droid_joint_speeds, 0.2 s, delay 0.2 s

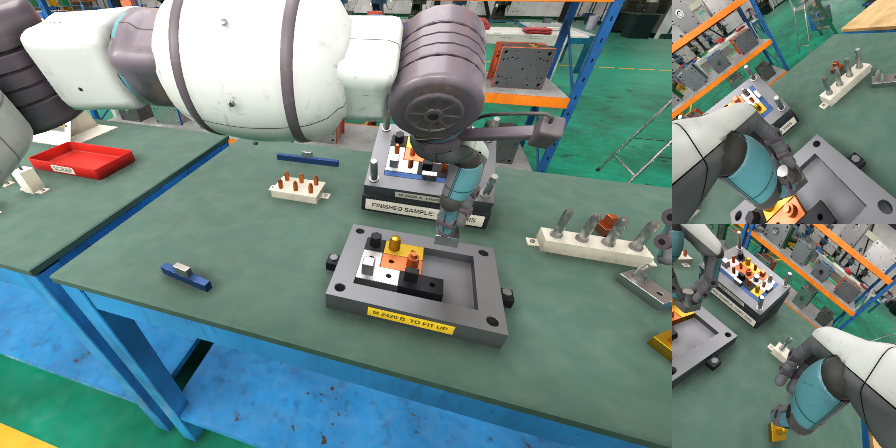R joints 158 78 -106 131 79 -70 46, 617 -302 172, 0 0 -100, 98 18 0, 27, tips 21 34 154, 34 81 155, 9 82 155. L joints 139 35 -92 120 68 -76 76, 679 -35 138, -2 -5 -100, -97 25 1, 9, tips 21 -40 153, 34 -70 154, 9 -70 154. Torso joints 282. Base. Camera 260 25 424, 76 23 -61, 29 -96 0

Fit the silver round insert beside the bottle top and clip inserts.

[-0.03, 0.01, -0.02, 0.01, -0.03, 0.03, 0.01, 0.78, 0.000, 0.000, 0.000, 0.000, 0.000, 0.000, 0.000, 0.000, 0.000, -0.14, 0.00, -0.09, 0.03, -0.19, 0.06, 0.08, 1.00, 0.000, 0.000, 0.000, 0.000, 0.000, 0.000, 0.000, 0.000, 0.000, 0.017, 0.000, 0.000, 0.00]
